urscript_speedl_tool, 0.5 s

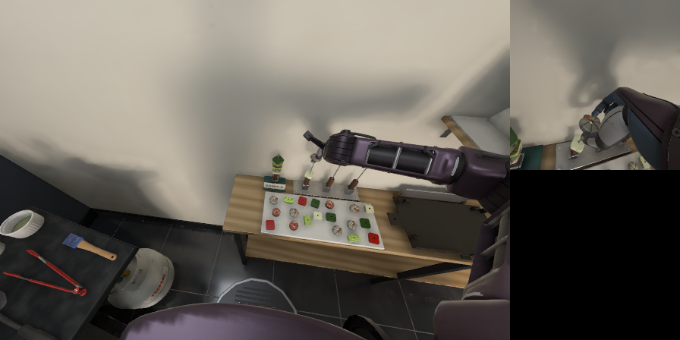R 211 437 400, -23 94 26, 68 -3 73, 18, tips 13 18 104, 13 60 105, 5 38 53, -8 35 47, -18 35 43. Base. Head 8 52. Camera 648, 0 79 62, 100 0 0

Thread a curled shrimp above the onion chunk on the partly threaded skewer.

speedl(in_tool([-0.039, -0.002, 0.102, 0.00, 0.00, 0.00]), a=5)
rq_move(247)
set_thumb([0.000, 0.000, 0.000])
set_index([0.000, 0.000, 0.000])
set_middle([0.000, 0.000, 0.000])
set_ring([0.000, 0.000, 0.000])
set_little([0.000, 0.000, 0.000])
set_base([0.000, 0.000, 0.000])
set_head([0.00, 0.00])
